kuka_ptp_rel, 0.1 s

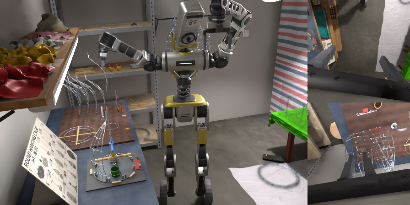R joints 152 51 38 100 -114 -82 -90, -146 -580 317, 4 -16 -99, 97 23 0, 21. L joints 159 20 -127 75 -30 105 -139, 379 136 531, 0 0 -100, 0 100 0, 110. Torso joints 484. Base. Camera 1692 -132 791, -92 -5 -38, -3 100 -6

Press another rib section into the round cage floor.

R: PTP_REL {A1 0.57, A2 -1.37, A3 -3.40, A4 2.95, A5 -1.37, A6 -0.96, A7 -2.99}
R: GRIP(0.0)
L: PTP_REL {A1 -0.04, A2 -0.02, A3 -0.01, A4 -0.05, A5 -0.01, A6 0.00, A7 -0.02}
